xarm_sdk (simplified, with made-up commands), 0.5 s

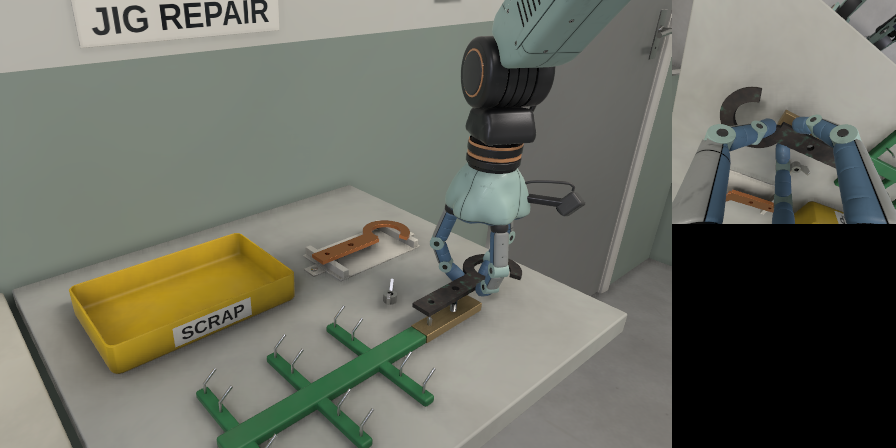R 422 -136 866, 0 0 -100, -14 99 0, 24, tips 0 -19 145, 18 9 145, -19 9 145. Base. Camera 26 314 1225, 76 -47 -45, -52 -85 0
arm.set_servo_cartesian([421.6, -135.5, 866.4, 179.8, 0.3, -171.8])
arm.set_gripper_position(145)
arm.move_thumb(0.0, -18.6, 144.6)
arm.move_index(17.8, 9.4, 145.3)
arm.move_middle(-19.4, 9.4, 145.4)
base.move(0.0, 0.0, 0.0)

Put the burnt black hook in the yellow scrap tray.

arm.set_servo_cartesian([448.6, -93.3, 915.7, 180.7, 8.0, -171.8])
arm.set_gripper_position(54)
arm.move_thumb(0.0, -13.9, 142.6)
arm.move_index(5.9, 5.1, 140.3)
arm.move_middle(-7.4, 5.3, 140.4)
base.move(-0.1, 0.0, 0.0)
